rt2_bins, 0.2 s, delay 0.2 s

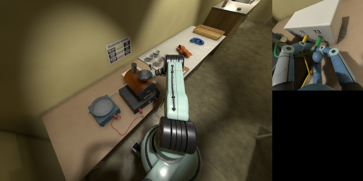R 489 -365 39, 69 55 -47, 0 -65 -76, 17, tips 0 -26 141, 0 -3 140, 18 -10 95. Base. Camera 24 160 772, 42 -40 -82, -68 -73 0

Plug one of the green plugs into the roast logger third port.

0 126 127 129 132 128 128 212 128 129 127 130 131 128 128 128 128 128 128 128
